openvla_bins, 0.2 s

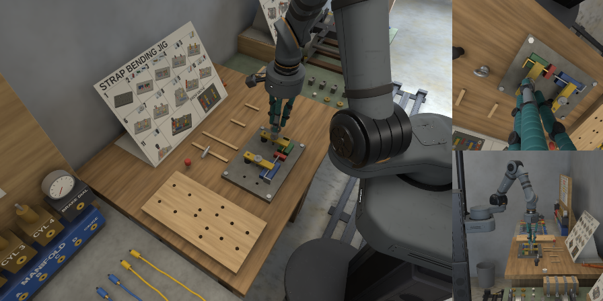R 156 -83 882, 2 64 77, 66 57 -49, 24. Base. Camera 741, -2 -63 -77

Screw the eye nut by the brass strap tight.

132 116 123 128 128 128 1 128 128 128
